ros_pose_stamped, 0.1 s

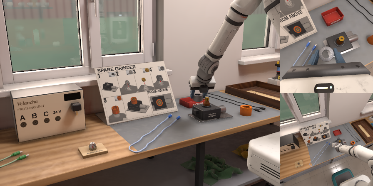R 610 47 140, 55 -22 -80, -38 -93 0, 48. Base. Camera -434 893 525, 86 -44 -27, -46 -89 -2
pose: {position: {x: 0.6097, y: 0.0469, z: 0.1399}, orientation: {x: 0.931, y: -0.182, z: 0.310, w: 0.059}}
gripper: {position: 0.0484}
base: {forward: 0.0000, left: 0.0000, turn_left: 0.000}

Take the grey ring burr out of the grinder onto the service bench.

pose: {position: {x: 0.5942, y: 0.0893, z: 0.1133}, orientation: {x: 0.938, y: -0.141, z: 0.312, w: 0.046}}
gripper: {position: 0.0377}
base: {forward: 0.0001, left: 0.0000, turn_left: 0.000}
